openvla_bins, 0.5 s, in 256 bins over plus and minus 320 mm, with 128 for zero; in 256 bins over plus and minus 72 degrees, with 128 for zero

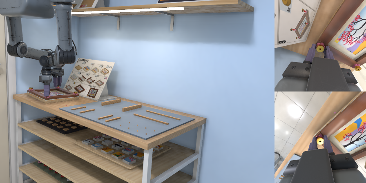R -575 14 1608, -6 98 18, -19 -19 96, 25. L -611 -50 1934, -6 98 18, -40 14 -90, 33. Base. Camera 402, 6 -98 -18

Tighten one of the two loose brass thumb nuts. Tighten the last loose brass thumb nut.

128 128 128 125 164 135 0 128 128 128 130 90 121 90 128 128 128
